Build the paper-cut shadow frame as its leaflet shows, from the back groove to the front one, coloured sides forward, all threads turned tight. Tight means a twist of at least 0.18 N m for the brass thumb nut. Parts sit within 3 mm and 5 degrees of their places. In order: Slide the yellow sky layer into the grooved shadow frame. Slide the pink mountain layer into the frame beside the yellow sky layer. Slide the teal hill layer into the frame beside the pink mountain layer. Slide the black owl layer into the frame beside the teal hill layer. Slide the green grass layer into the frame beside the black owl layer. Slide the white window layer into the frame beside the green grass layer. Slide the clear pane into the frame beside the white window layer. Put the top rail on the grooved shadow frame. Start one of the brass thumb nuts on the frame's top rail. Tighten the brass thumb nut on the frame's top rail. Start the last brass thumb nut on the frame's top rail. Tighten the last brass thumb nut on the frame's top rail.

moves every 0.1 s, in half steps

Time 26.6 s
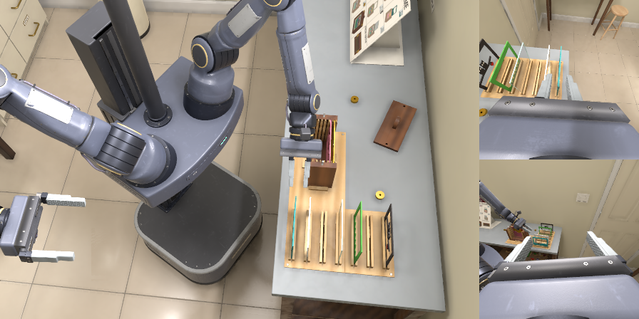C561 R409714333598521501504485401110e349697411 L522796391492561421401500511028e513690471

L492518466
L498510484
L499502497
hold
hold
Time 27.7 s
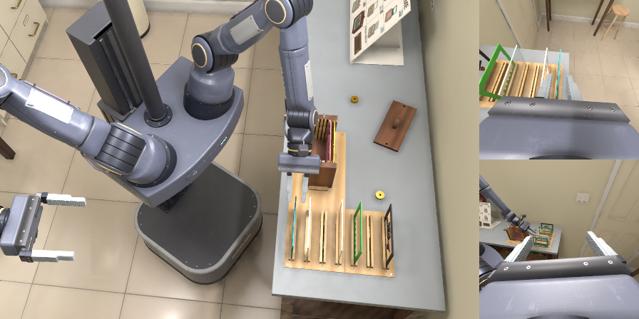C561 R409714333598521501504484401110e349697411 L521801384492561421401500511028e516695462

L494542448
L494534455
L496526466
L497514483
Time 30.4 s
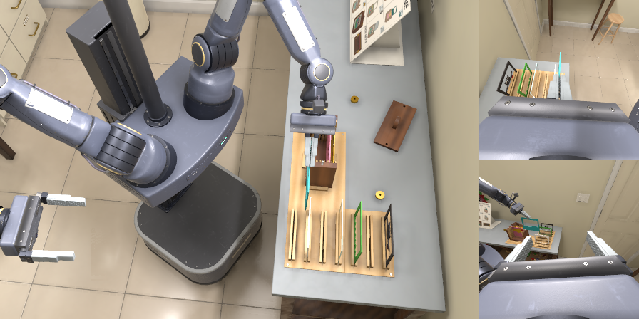C561 R409714333598521501504485401110e349697411 L530766396492561421401500510002e497680489

L543502601
L543502601
L543502601
L543500601
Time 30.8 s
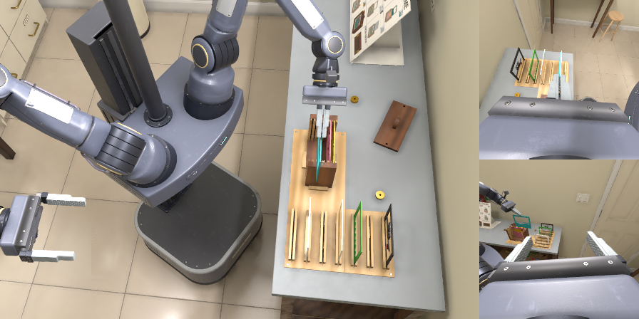C561 R409714333598521501504484401110e349697411 L539766417492561421401500510002e495680497

L544502599
L536512582
L526524558
L514532533
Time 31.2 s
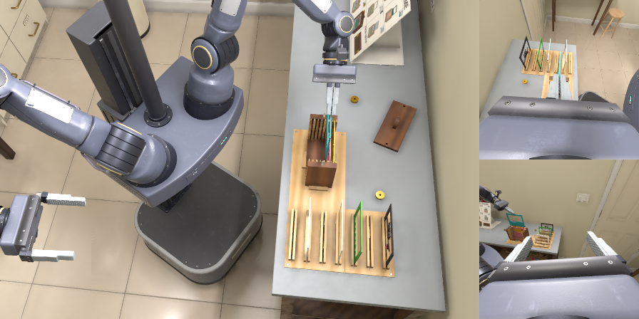C561 R409714333598521501504484401110e349697411 L546769434492561421401500511002e496681499

L505532513
L502522504
hold
hold
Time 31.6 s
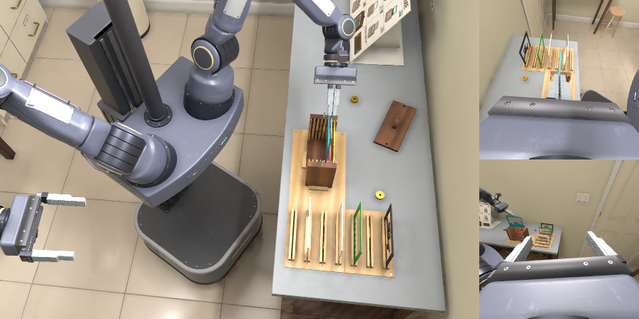C561 R409714333598521501504484401110e349697411 L547773436492561421401500511002e500682498

L499500502
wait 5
L498500499
hold
hold
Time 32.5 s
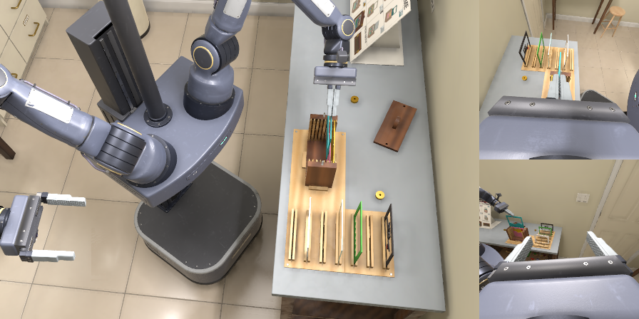C561 R409714333598521501504484401110e349697411 L547773436492561421401500511002e500682497

hold
L500506500
L500514500
L500520500
L502522501
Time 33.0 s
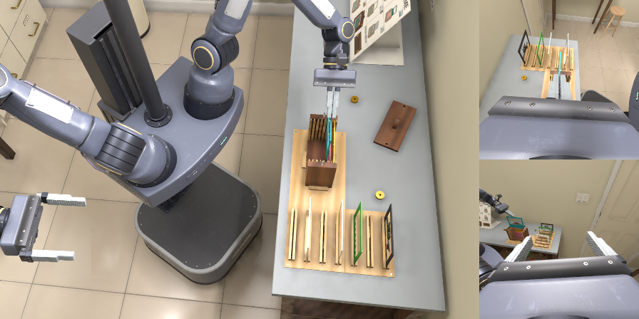C561 R409714333598521501504484401110e349697411 L547776435492561421401500511002e502682496

L502530501
L499542502
L499562502
L499576502e558532467
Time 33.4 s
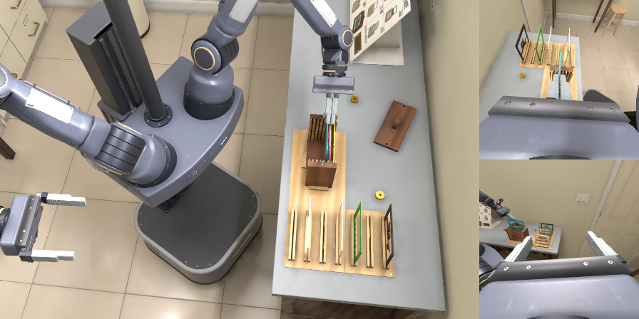C561 R409714333598521501504484401110e349697411 L547783436492561421401500511002e508686493

L500580500
L500576500
L499558502
L499540502
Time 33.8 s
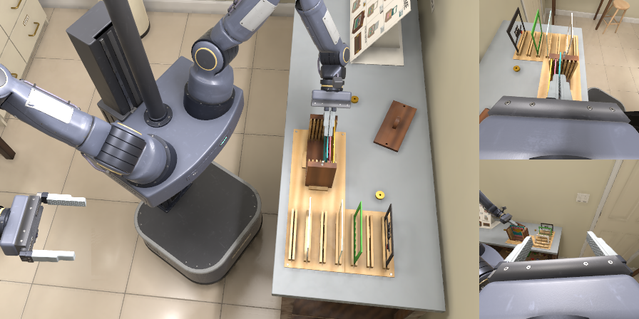C561 R410714333598521501504484401110e349697411 L547800435492561421401500511002e520694487

L499524502
L499516502500500500526
hold
hold
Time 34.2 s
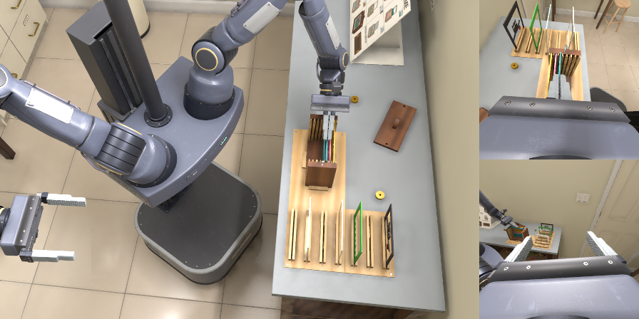C561 R409714333598521501504484401110e349697411 L547804436492561421401500511004e523696487

hold
hold
hold
hold
hold
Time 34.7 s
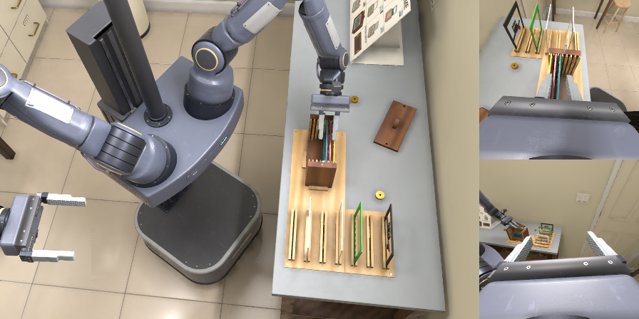C561 R409714333598521501504484401110e349697411 L547804436492561421401500511028e523696487

L505474496
L513452487
L533452462
L554468438497500501500
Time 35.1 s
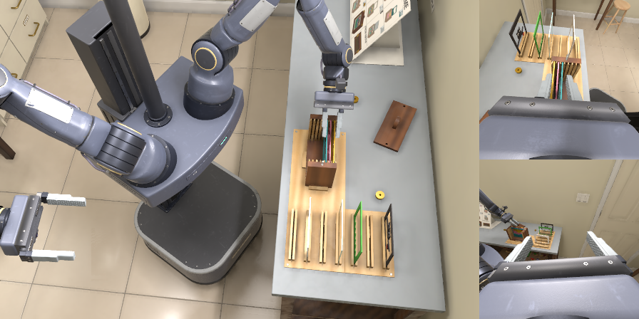C561 R409714333598521501504484401110e349697411 L550797432492561421401500511028e519693486

L569484423
L571494423497500501500
L571498420496500499500
L571498420e531540446
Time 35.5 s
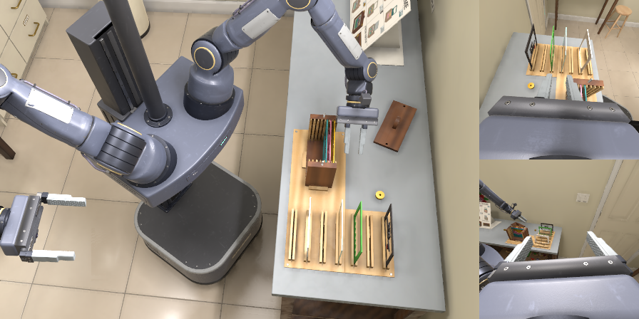C561 R409714333598521501504484401110e349697411 L565795415491559420401500511028e525699477

L570498422496498499500e530542445
L571496420
L570498424497498501500
L570500422497500501500
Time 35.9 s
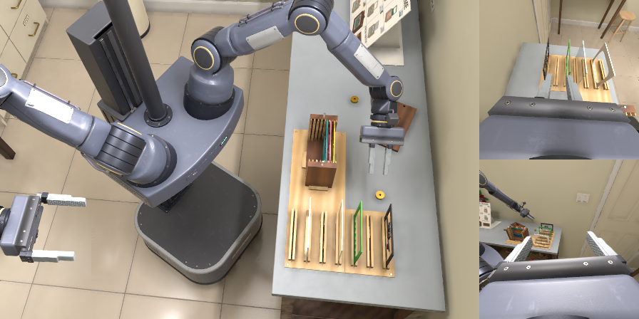C561 R410714333598521501504485401110e349697411 L578795401491558419401500511028e531708466

L555506426496500499500
L540514430
L521518447
L507516464
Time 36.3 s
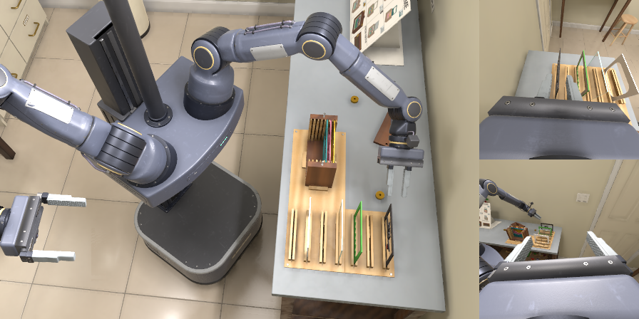C561 R410714333598521501504485401110e349697411 L589798384490556418401500511028e536720458

L501510484
hold
hold
hold
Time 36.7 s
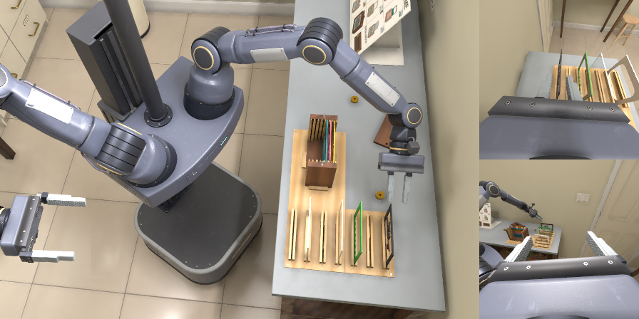C561 R409714333598521501504485401110e349697411 L589799381491556418401500511028e536721456

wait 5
L498498503
hold
hold
L499498502
hold
L498500499
L496512481
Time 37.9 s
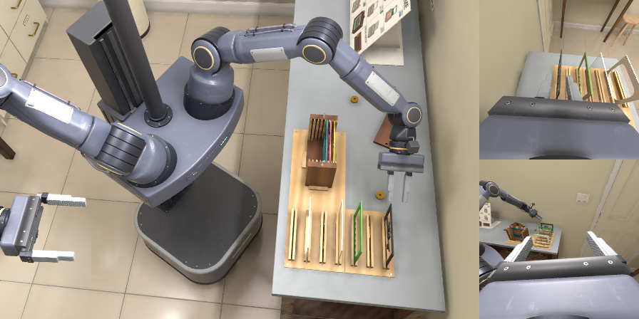C561 R410714333598521501504485401110e349697411 L589799381491556418401500511028e536721457

L494526459
L494536445
L492538444
L492532451
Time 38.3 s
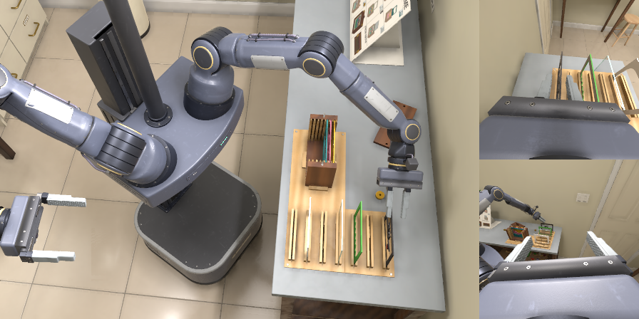C561 R410714333598521501504485401110e349697411 L588805373491556418401500511028e537729450

L495522468
L497512483
hold
hold
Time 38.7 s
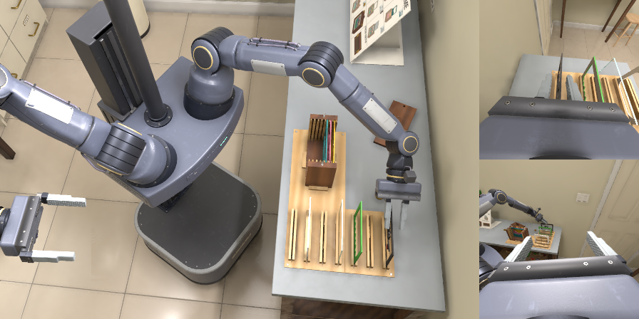C561 R409714333598521501504485401110e349697411 L587810366491556418401500511028e537732448

L501496503500500500472
hold
hold
hold
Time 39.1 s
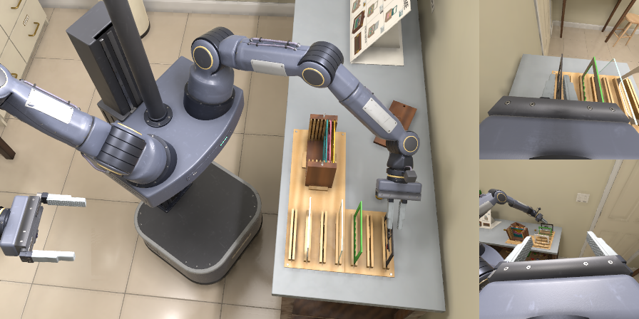C561 R409714333598521501504485401110e349697411 L587809366491556418401500511008e537732447

hold
hold
hold
hold
L499474502
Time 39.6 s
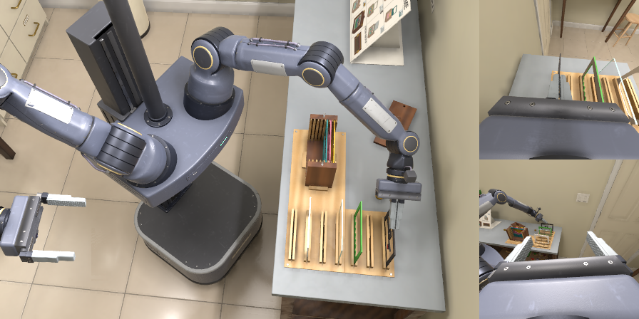C561 R409714333598521501504485401110e349697411 L587809366491556418401500511002e537732447

L499446502e486466500
L499416502e477450502
L498400503e475444505
L499390502
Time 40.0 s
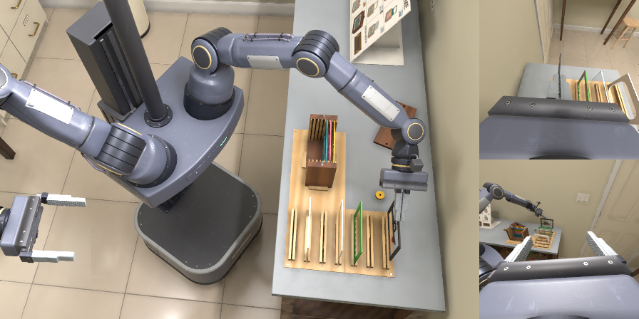C561 R409714333598521501504485401110e349697411 L587791366491556418401500511002e533723448

L498384503
L489392517
L478400536
L463426562
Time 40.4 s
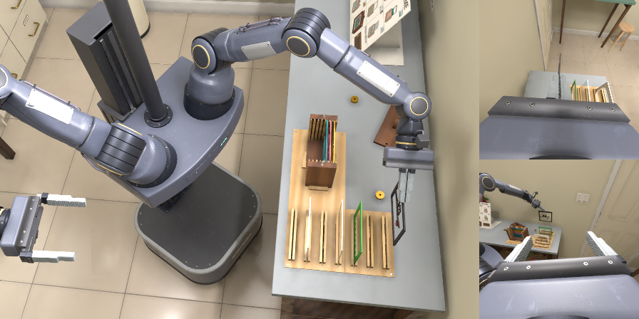C561 R410714333598521501504485401110e349697411 L584770371491556418401500511002e527710453

L450456585
L444482595e459432564
L441494598e459442564
L440502597e461450565
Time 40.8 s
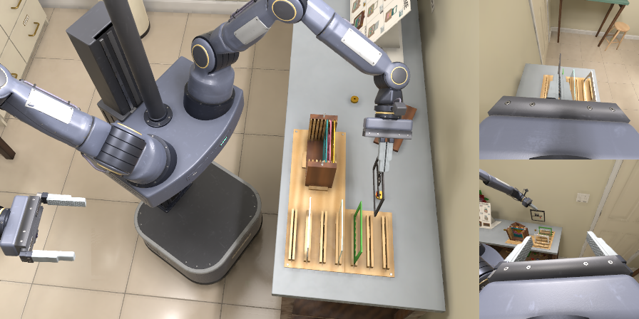C561 R409714333598521501504485401110e349697411 L573766390492556417401500510002e518695466

L439502598e461456568
L440500600e460460567
L440500600
L440502600500500500500
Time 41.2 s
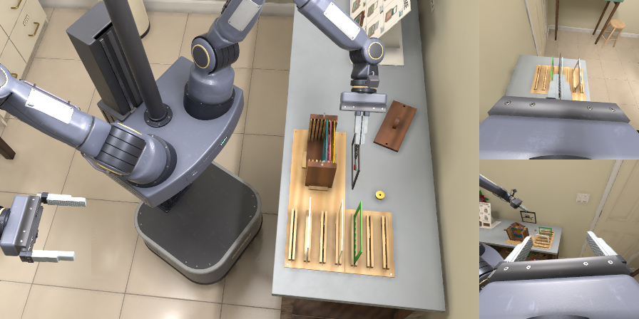C561 R409714333598521501504485401110e349697411 L560766410491556417401500510002e509686481

L440502600
L440502600
L445502593
L455512578
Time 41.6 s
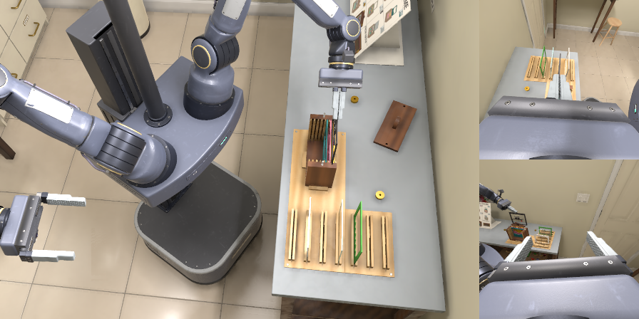C561 R409714333598521501504484401110e349697411 L550766428492556417400500510002e499681495

L464524560
L479534534
L493534514
L499522504
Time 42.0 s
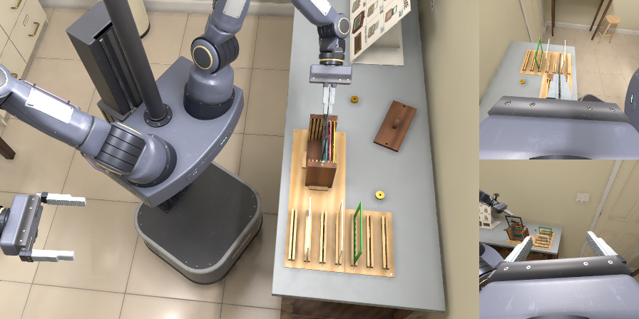C561 R409714333598521501504484401110e349697411 L544773436491556417401500510002e499681497

hold
L499502502
hold
L500500500
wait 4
L500500500
hold
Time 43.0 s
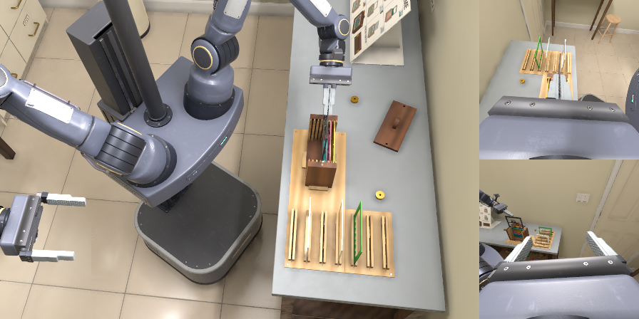C561 R409714333598521501504484401110e349697411 L544773436491556418401500510002e500682497

hold
hold
L500506500
L501516498
L500520500
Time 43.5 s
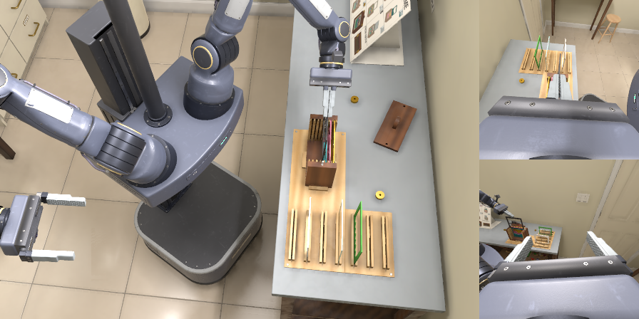C561 R409714333598521501504484401110e349697411 L544775436491556418401500510002e501682496

L502522501
L499530502
L499540502
L499558502
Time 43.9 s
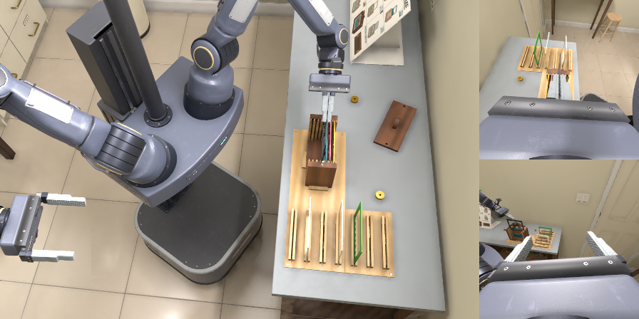C561 R409714333598521501504484401110e349697411 L545783436491556417401500510002e506684493

L502576501
L502580501
L500578500e564546466
L499560502
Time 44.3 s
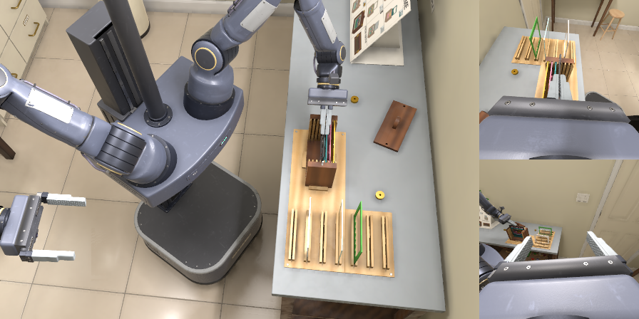C561 R410714333598521501504484401110e349697411 L545799436491556417401500510002e519693487

L499540502
L499526502
L499514502500500500526
L500506500
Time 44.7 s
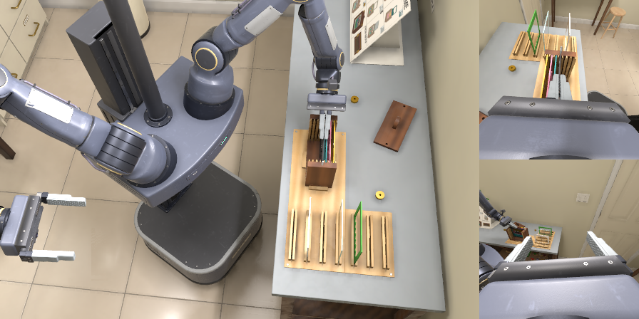C561 R409714333598521501504484401110e349697411 L545804436491556417401500510002e524697484

L500502500
hold
hold
hold
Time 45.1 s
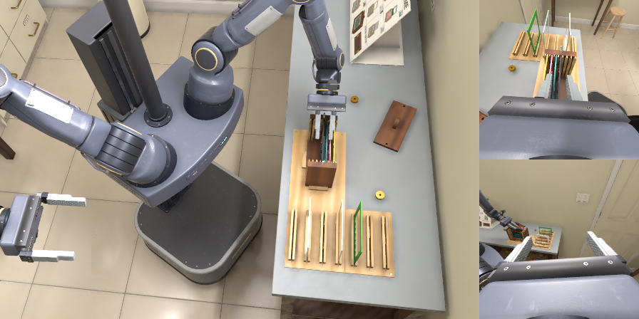C561 R409714333598521501504484401110e349697411 L545804436491556417401500510028e525698484

hold
hold
L502474497
L507452486
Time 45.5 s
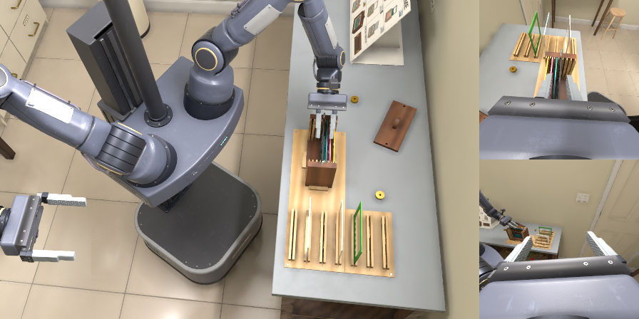C561 R410714333598521501504484401110e349697411 L545801435491556417401500510028e523696485

L520452456
L535468427
L543484411502500501500
L547492409
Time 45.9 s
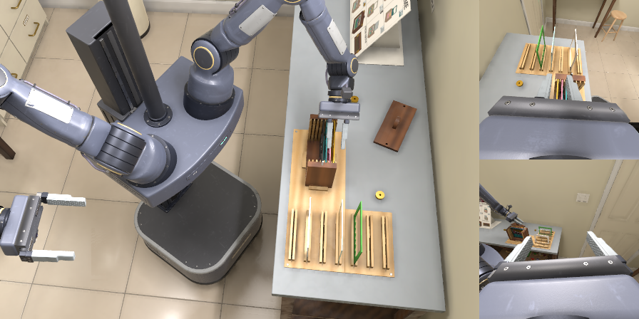C561 R409714333598521501504484401110e349697411 L553795420491557418401499511028e520694480

L545496408
L546496406501500498500
L545496408e511526440
L545498408
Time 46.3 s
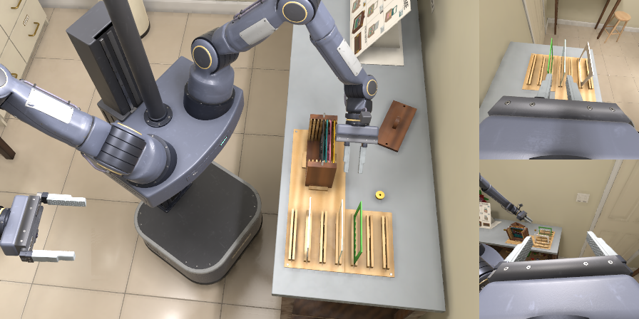C561 R409714333598521501504484401110e349697411 L562795400491557419401499511028e523699469

L535506415
L524514425
L512518443
L503518463
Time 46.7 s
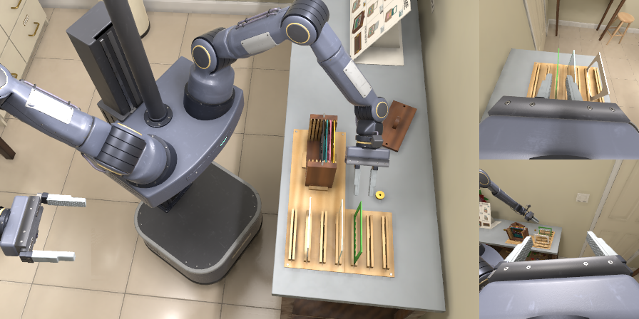C561 R410714333598521501504485401110e349697411 L567798385491557419401500511028e526706459

L500510486
L499502497
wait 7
L498498503
hold
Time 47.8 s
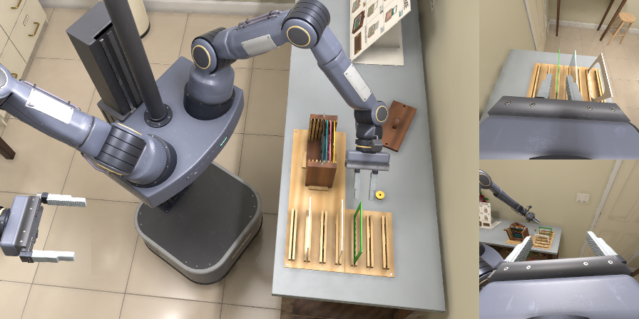C561 R410714333598521501504485401110e349697411 L567799384491557418401500511028e527707458

hold
hold
L496512481
L494528459
L492538447
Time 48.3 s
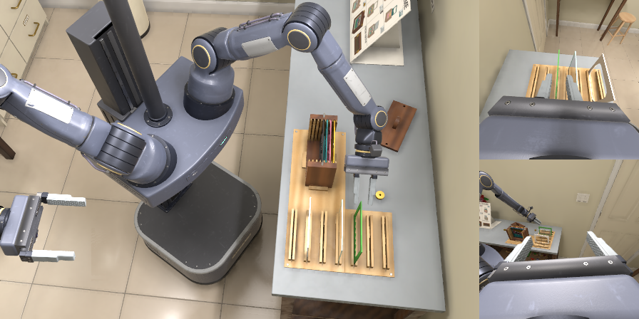C561 R409714333598521501504485401110e349697411 L566802379491557418401500511028e528709455

L495538446
L495534453
L495526465
L497512483
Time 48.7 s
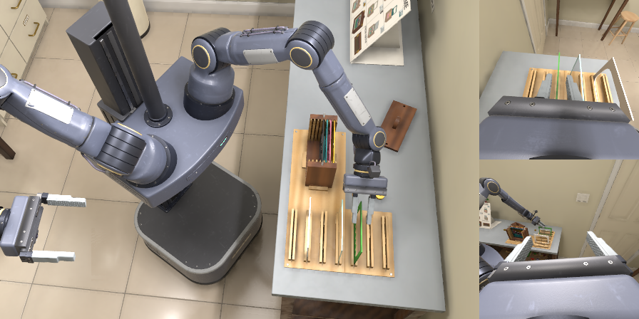C561 R410714333598521501504485401110e349697411 L565809369491557419401500511028e529717448

L498502496
hold
L498498503500500500472
hold
hold
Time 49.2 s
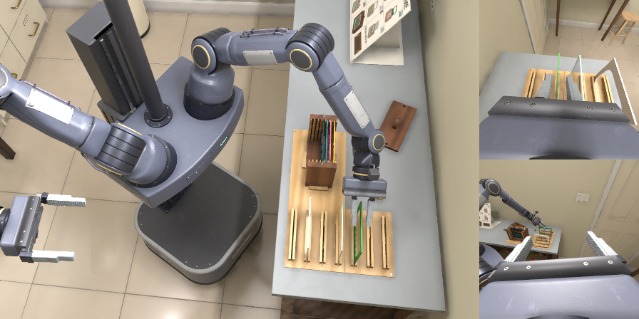C561 R409714333598521501504485401110e349697411 L565809369491557418401500511028e529717448

hold
hold
hold
hold
hold
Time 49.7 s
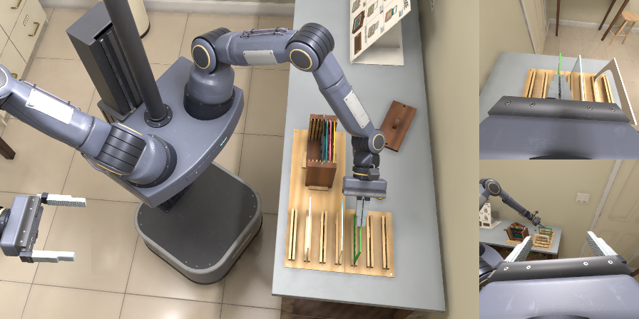C561 R410714333598521501504485401110e349697411 L565809369491557419401500511002e529717448

L501474503
L501444503e476464500
L499414502e464448507
L497398501
